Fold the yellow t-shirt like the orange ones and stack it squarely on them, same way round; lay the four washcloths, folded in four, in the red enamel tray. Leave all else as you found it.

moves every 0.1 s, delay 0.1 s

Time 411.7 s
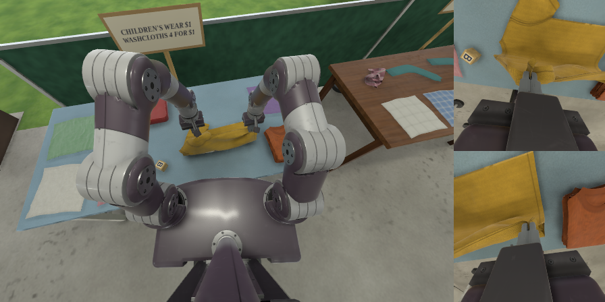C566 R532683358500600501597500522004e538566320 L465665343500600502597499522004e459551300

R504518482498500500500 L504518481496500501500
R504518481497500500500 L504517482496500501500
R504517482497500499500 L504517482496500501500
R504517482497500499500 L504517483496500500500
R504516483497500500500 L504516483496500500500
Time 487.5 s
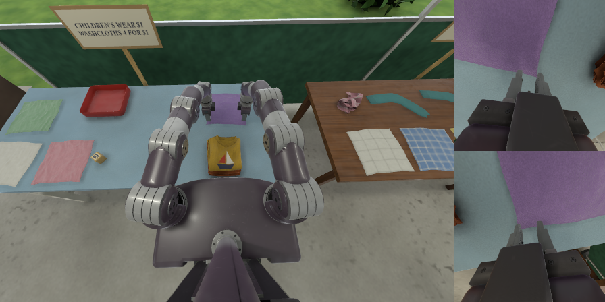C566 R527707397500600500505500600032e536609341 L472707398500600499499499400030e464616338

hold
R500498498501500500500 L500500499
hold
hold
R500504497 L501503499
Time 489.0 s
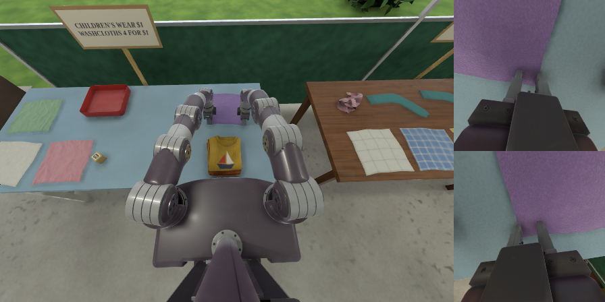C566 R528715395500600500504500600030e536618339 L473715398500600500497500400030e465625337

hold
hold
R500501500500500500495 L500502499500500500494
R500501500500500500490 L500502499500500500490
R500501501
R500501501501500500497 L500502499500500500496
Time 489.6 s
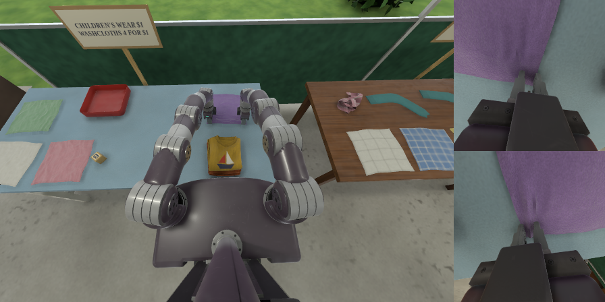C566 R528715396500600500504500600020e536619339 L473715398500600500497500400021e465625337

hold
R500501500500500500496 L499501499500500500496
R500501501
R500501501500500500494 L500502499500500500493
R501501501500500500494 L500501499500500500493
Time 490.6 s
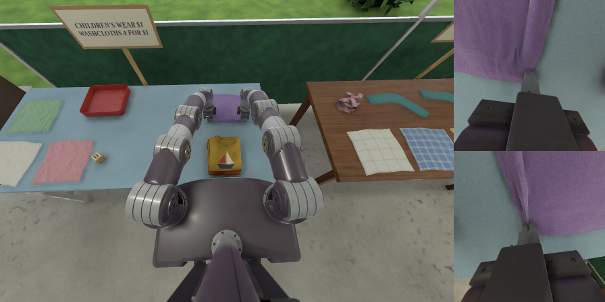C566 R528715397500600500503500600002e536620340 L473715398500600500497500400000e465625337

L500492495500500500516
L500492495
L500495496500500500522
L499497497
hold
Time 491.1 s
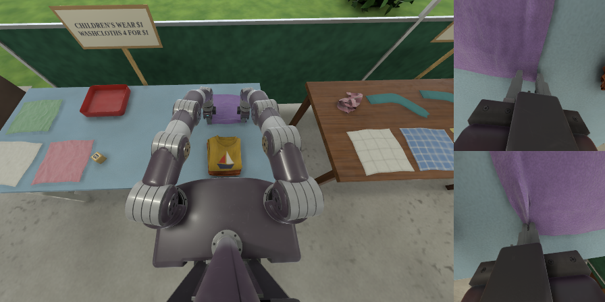C566 R528715397500600500503500600002e536620340 L473712396500600500497500400032e465618338

L500499499
hold
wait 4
R500500499
hold
hold
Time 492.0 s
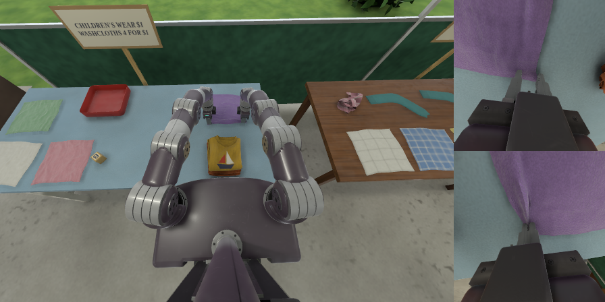C566 R528715397500600500503500600002e536620339 L473712396500600500497500400032e465617338

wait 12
L501502500500500500504
L502504501500500500508
L502505500
L501505500
L501504500
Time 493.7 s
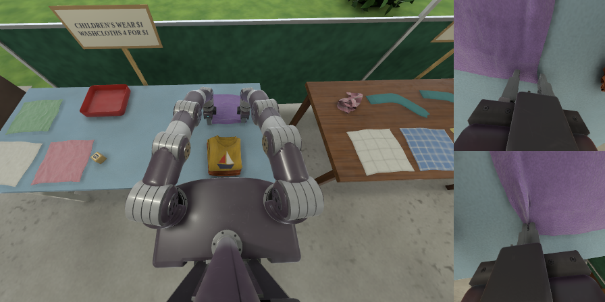C566 R528715397500600500503500600002e536620339 L474713396500600500497500400040e465620338

L500504499
L500504499
L500504499
L500503499
hold
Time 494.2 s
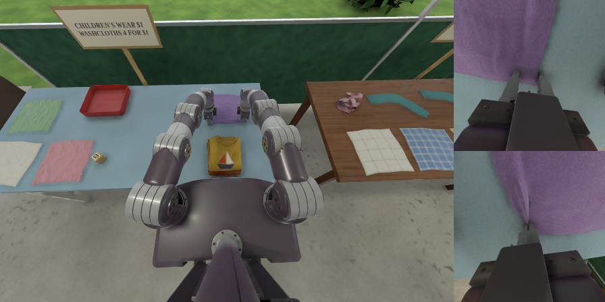C566 R528715397500600500503500600002e536620340 L474715397500600500497500400040e465623337

hold
L500503499500500499494
hold
hold
hold
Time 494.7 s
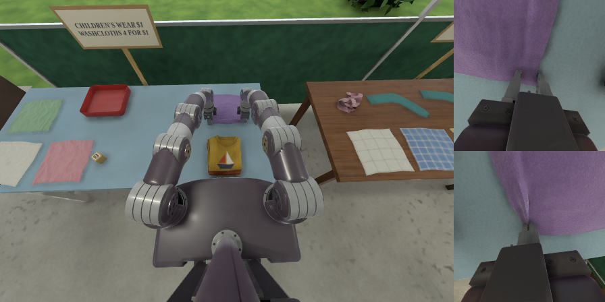C566 R528715397500600500503500600002e536620340 L474715397500600501497501400034e465623338

L500503498500500500497
L500503498500500500497
hold
L500503498499500500500
L500503498499500500494
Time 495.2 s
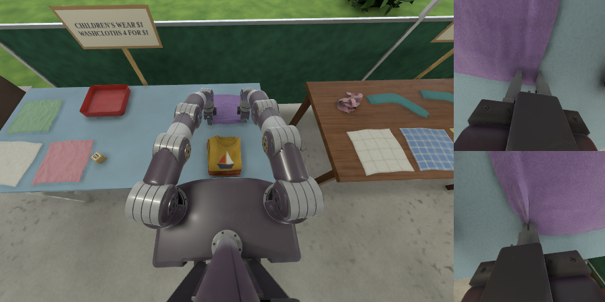C566 R528715397500600500503500600002e536620340 L474715397500600501497501400031e465623337

hold
hold
hold
L499503497500500500496
hold
hold
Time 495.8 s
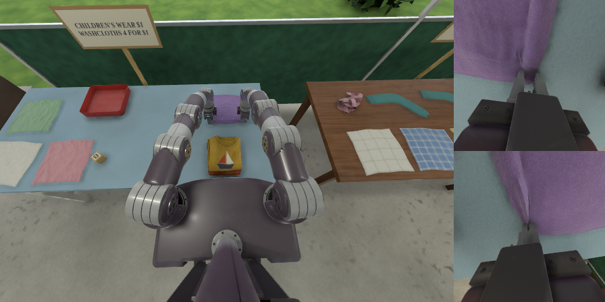C566 R528715397500600500503500600002e536620340 L474715397500600501497501400022e465623337

hold
L500503497499500500495
hold
hold
hold
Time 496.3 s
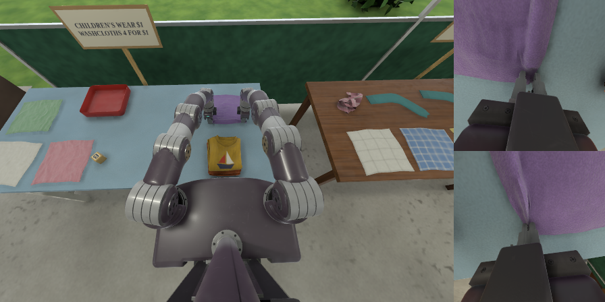C566 R528715397500600500503500600002e536620340 L474715397500600500497500400017e465623337

L500503497500500500495
hold
hold
hold
L499504497499500500494
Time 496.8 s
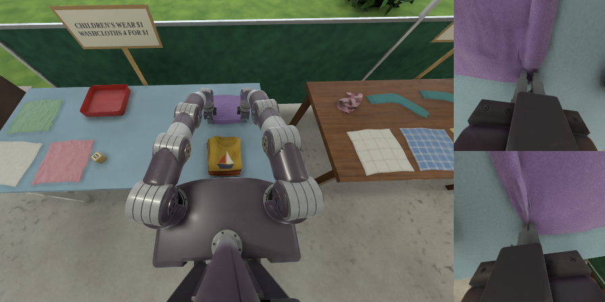C566 R528715397500600500503500600002e536620340 L474715397500600501497501400013e465623337

L499504497499500500494
hold
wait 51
R500492500 L499496497
R499484500500499500500 L499487498
R499478500 L499479499500499501495
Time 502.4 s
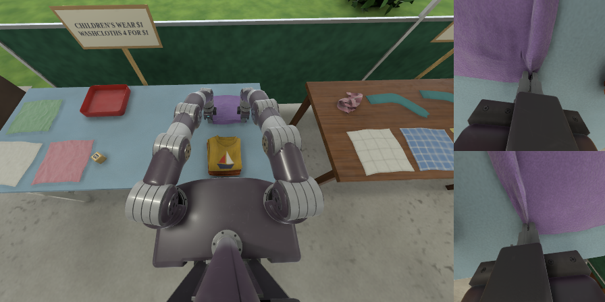C566 R528714397500600500503500600002e536619339 L474714397500600500497500400004e465622337

R499476499500499500500 L499475499
R499474499500499500500 L499473499500499500500
R498473498 L498472498
R497469497500499500500 L498469497499499500500
R497465496500498500500 L497465496499498500500
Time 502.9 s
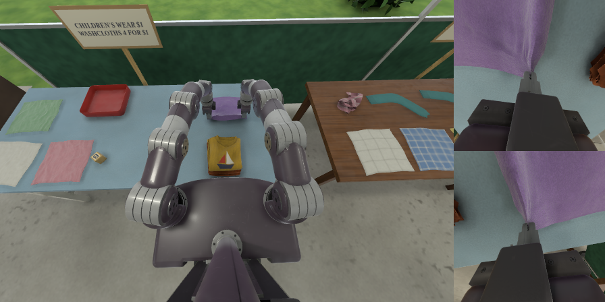C566 R527701397500600500502500600002e536606339 L473701397500600501498501400002e465608338

R496463495 L496463494500498500500
R496462494499499500500 L496462493
R496461494499498500500 L496461492500499500500
R496462493 L496461491
R497463492 L497463490499499500500
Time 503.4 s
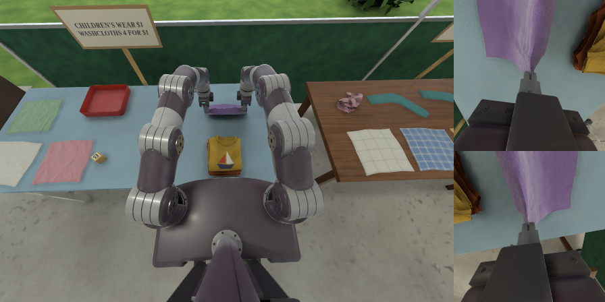C566 R525682395500600500499500600002e535590336 L471682394500600501501501400002e464589335

R498465490500499500500e499467491 L497465489499499500500e499485496
R498466488e499465490 L498466487
R498466485e500467488 L498466484500499500500e499482491
R498466483 L498466481
R498468480499499500500 L498467480
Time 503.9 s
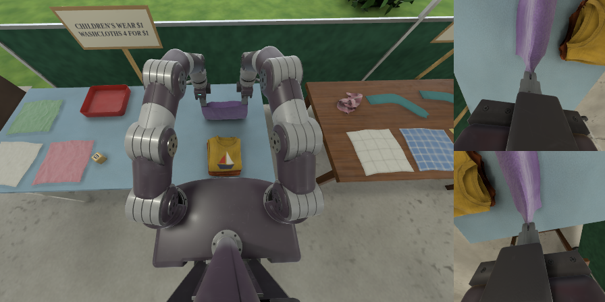C566 R524663390500600501498499600002e535572329 L470664388500600501502501400002e462573327

R498467479 L498466479499499500500
R499472479 L499471479
R500483485 L499483485
hold
hold
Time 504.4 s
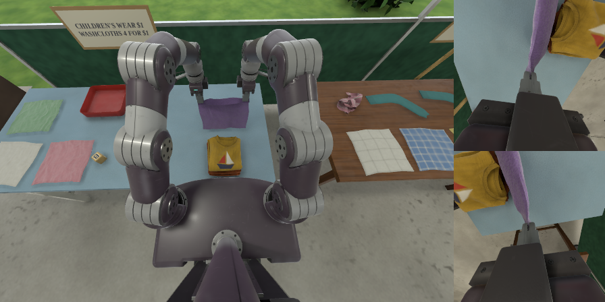C566 R523648381500600501497499600002e535559321 L469648379500600500503500400002e461559319

L500500500
hold
hold
hold
hold
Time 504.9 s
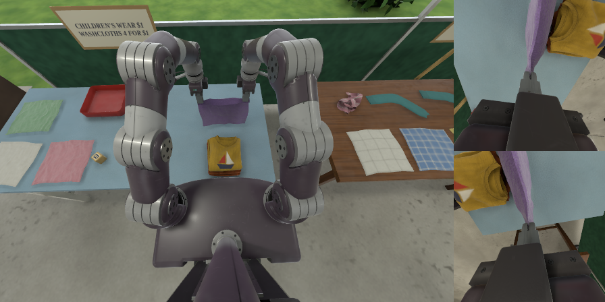C566 R523648380500600500497500600002e535559320 L469648379500600500503500400002e461558318

hold
hold
B500503500
B501509500
B502516500
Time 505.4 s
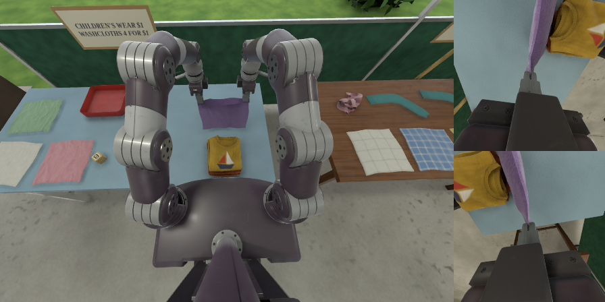C566 R523648380500600500497500600002e535559320 L469648379500600500503500400002e461559318

B503523500
B504530501
B505537501
B506543500
B507549500
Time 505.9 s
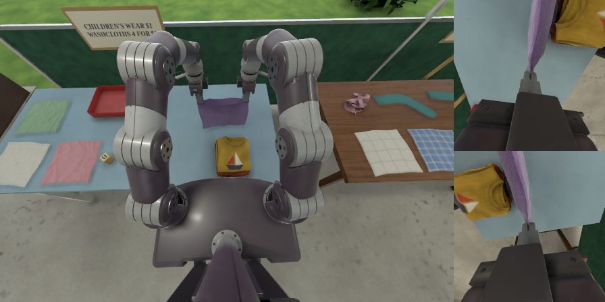C566 R523648380500600500497500600002e535559320 L469648379500600500503500400002e461559318

B507553501
B507558501
B508562501
B509566501
B509568501
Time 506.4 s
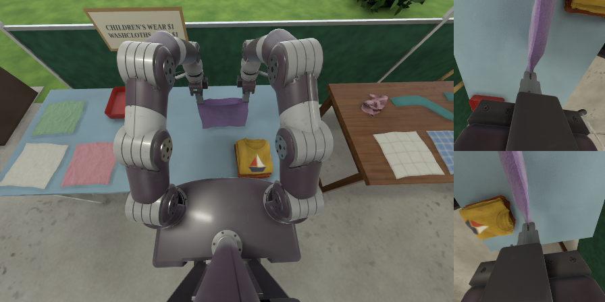C566 R523648381500600500497500600002e535559321 L469648379500600500503500400002e461559318

B509571501
B509573501
B509573501
B509573501
B510573501
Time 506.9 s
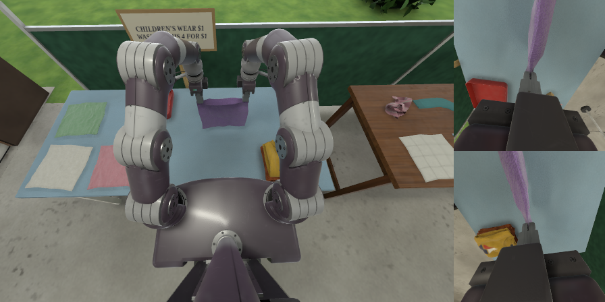C566 R523648380500600500497500600002e536559320 L469648379500600500503500400002e461559318

B510572500
B509569500
B508566501
B508563501
B508559501
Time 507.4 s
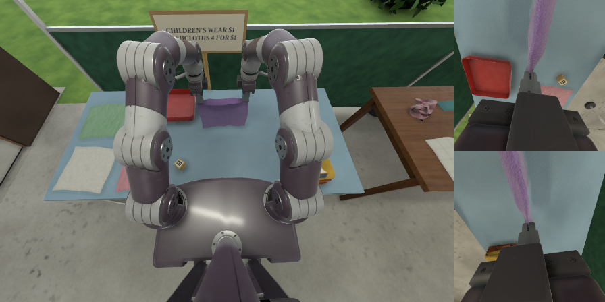C566 R523648380500600500497500600002e536559320 L469648378500600500503500400002e461559318

B507555501
B506550501
B506544500
B505538500
B504532501
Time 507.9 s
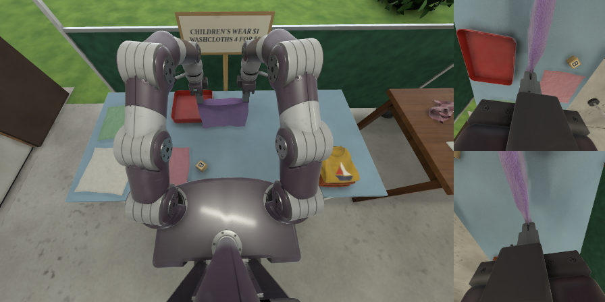C566 R523648380500600500497500600002e536559320 L469648379500600500503500400002e462559318

B503525501
B503518500
B502511500
hold
hold
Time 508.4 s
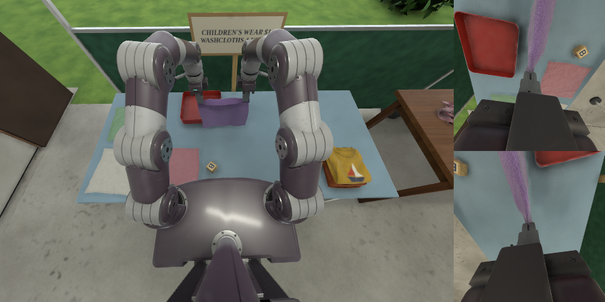C566 R523648380500600500497500600002e536559320 L469648379500600500503500400002e462559318

hold
hold
hold
hold
hold
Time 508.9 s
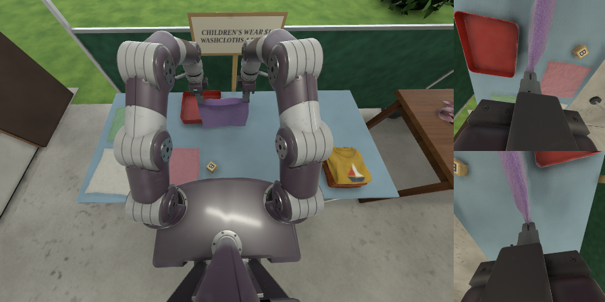C566 R523648380500600500497500600002e535559320 L469648379500600500503500400002e461559318

hold
hold
hold
R503504481 L503504482
R506508464 L506508465
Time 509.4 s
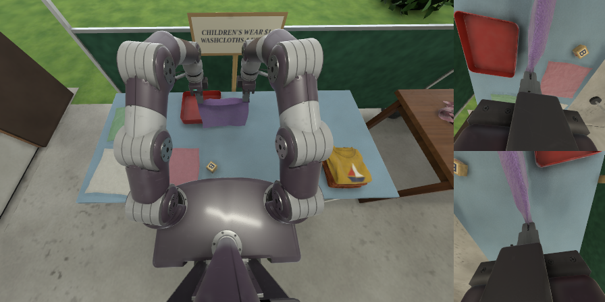C566 R523648380500600500497500600002e535559320 L469648379500600500503500400002e461559318

R506508458 L506509458500501500500
R505509461500501500500 L505510462
R504511466 L503511468
R502511469 L502511470
R501511471 L501511470500500500500
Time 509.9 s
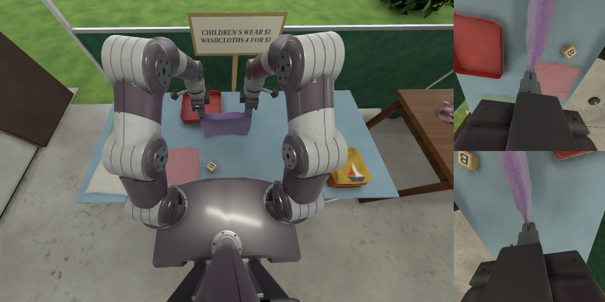C566 R526653362500600501498499600002e537551310 L472653361500600500502500400002e462551309

R501511472 L501511472
R500511478 L501511478
R500511485 L500512485
R500511497 L500511497
R500511507 L500511508
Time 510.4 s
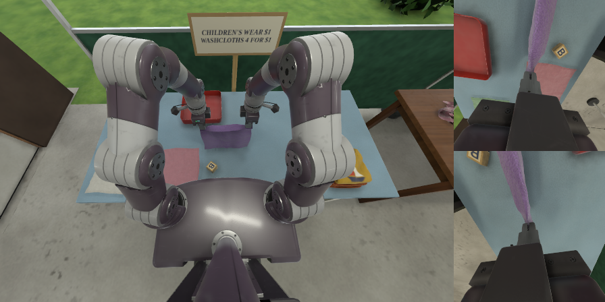C566 R526659349500600500498500600002e537549306 L472659348500600500502500400002e463549305

R500512515 L500511516
R500512520 L499512519
R500513520 L499513519
R499514519 L500515518
R499516519 L500517518
